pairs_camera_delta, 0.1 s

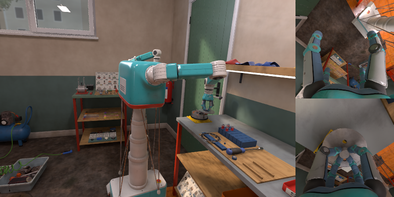R 459 85 1226, -3 97 24, -98 2 -20, 18, tips 0 -19 123, 18 0 123, 0 13 122, -14 0 122. L 85 -238 1591, -3 97 24, 36 23 -90, 126, tips 0 73 123, 73 0 123, 0 -73 123, -73 0 123. Base. Camera 482, 3 -97 -24

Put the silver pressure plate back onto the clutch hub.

R: position x=-12 y=-8 z=+35 rotation rx=+0.4 ry=-0.6 rz=-0.3 grip=-15 thumb thumb_x=+0 thumb_y=+25 thumb_z=-16 index index_x=-33 index_y=-1 index_z=-24 middle middle_x=+3 middle_y=-27 middle_z=-19 ring ring_x=+28 ring_y=-1 ring_z=-19 | L: position x=+0 y=+0 z=+0 | base forward=+0 left=+0 turn_left=+0.0
